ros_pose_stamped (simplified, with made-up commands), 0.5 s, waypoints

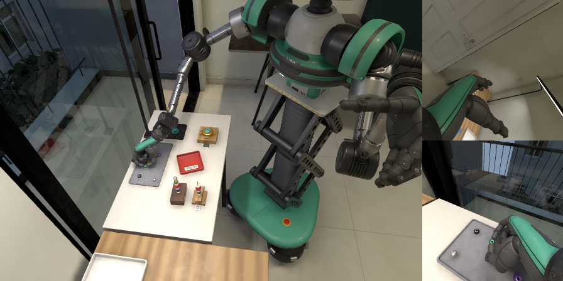R 614 -255 6, 32 36 -88, 76 -65 0, 3, tips 18 33 106, 18 58 109, 6 43 69, -10 41 61, -21 40 55. L 477 416 612, 95 -30 6, -30 -90 31, 96, tips 15 12 123, 21 -106 124, 4 -106 125, -13 -107 122, -28 -104 102. Camera 821 504 912, -41 -56 -72, -78 62 -4
right_pose: {position: {x: 0.6138, y: -0.2550, z: 0.0062}, orientation: {x: -0.880, y: -0.404, z: -0.227, w: 0.102}}
right_gripper: {position: 0.0032}
right_thumb: {thumb_x: 0.0180, thumb_y: 0.0327, thumb_z: 0.1064}
right_index: {index_x: 0.0184, index_y: 0.0585, index_z: 0.1086}
right_middle: {middle_x: 0.0064, middle_y: 0.0433, middle_z: 0.0690}
right_ring: {ring_x: -0.0096, ring_y: 0.0409, ring_z: 0.0607}
right_little: {little_x: -0.0210, little_y: 0.0402, little_z: 0.0550}
left_pose: {position: {x: 0.4768, y: 0.4161, z: 0.6117}, orientation: {x: 0.686, y: 0.004, z: 0.693, w: 0.222}}
left_gripper: {position: 0.0960}
left_thumb: {thumb_x: 0.0150, thumb_y: 0.0120, thumb_z: 0.1231}
left_index: {index_x: 0.0211, index_y: -0.1056, index_z: 0.1242}
left_middle: {middle_x: 0.0040, middle_y: -0.1062, middle_z: 0.1253}
left_ring: {ring_x: -0.0126, ring_y: -0.1069, ring_z: 0.1215}
left_little: {little_x: -0.0281, little_y: -0.1044, little_z: 0.1022}

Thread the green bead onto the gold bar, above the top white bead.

right_pose: {position: {x: 0.6013, y: -0.2220, z: 0.0446}, orientation: {x: -0.880, y: -0.404, z: -0.228, w: 0.102}}
right_gripper: {position: 0.0007}
right_thumb: {thumb_x: 0.0177, thumb_y: 0.0341, thumb_z: 0.1052}
right_index: {index_x: 0.0185, index_y: 0.0547, index_z: 0.1069}
right_middle: {middle_x: 0.0064, middle_y: 0.0433, middle_z: 0.0688}
right_ring: {ring_x: -0.0097, ring_y: 0.0404, ring_z: 0.0613}
right_little: {little_x: -0.0206, little_y: 0.0402, little_z: 0.0550}
left_pose: {position: {x: 0.4760, y: 0.4166, z: 0.6120}, orientation: {x: 0.683, y: 0.004, z: 0.696, w: 0.223}}
